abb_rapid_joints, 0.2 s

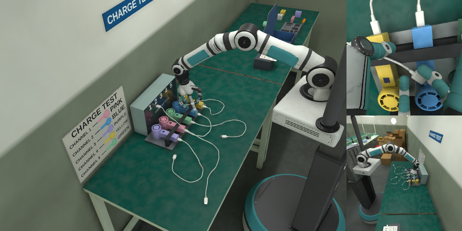R joints -17 64 64 -4 64 -17, 666 166 79, -17 -12 -98, 79 58 -21, 49, tips 0 -34 147, 113 -37 129, 18 25 145, -20 27 147, -113 -36 129. Torso joints 759. Base. Camera -249 1257 1218, 53 -54 -65, -75 -65 -7
MoveAbsJ [-16.8,64.0,64.0,-4.3,63.5,-17.1], vmax, fine, tool0;
g_MoveTo 49.1;
Set_thumb [0.0,-33.6,146.8];
Set_index [112.6,-36.7,129.2];
Set_middle [18.2,24.6,145.4];
Set_ring [-19.7,27.0,146.5];
Set_little [-113.2,-36.5,129.0];
Set_torso [758.7];
Set_base [0.0,0.0,0.0];

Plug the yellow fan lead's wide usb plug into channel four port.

MoveAbsJ [-16.9,64.5,63.3,-4.6,64.0,-17.3], vmax, fine, tool0;
g_MoveTo 52.8;
Set_thumb [0.0,-33.7,146.8];
Set_index [112.9,-36.8,128.9];
Set_middle [21.1,29.6,147.3];
Set_ring [-19.9,27.5,146.7];
Set_little [-113.2,-36.4,129.1];
